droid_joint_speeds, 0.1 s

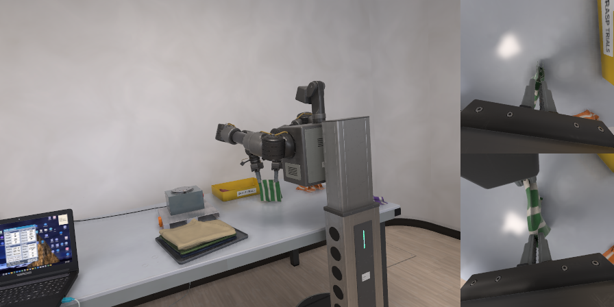R joints 105 -1 -104 105 -69 5 147, 445 30 151, 8 9 -99, 76 -64 0, 6. L joints 104 17 -108 96 -70 17 39, 518 109 150, -8 -10 -99, 76 -65 0, 10. Torso joints 701. Base. Camera -990 898 545, 92 -37 -12, -38 -92 -11

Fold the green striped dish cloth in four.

[0.10, 0.04, 0.03, -0.07, -0.01, 0.11, -0.23, 0.96, 0.22, -0.01, -0.17, -0.02, 0.14, 0.21, 0.12, 0.94, 0.003, 0.000, 0.000, 0.00]
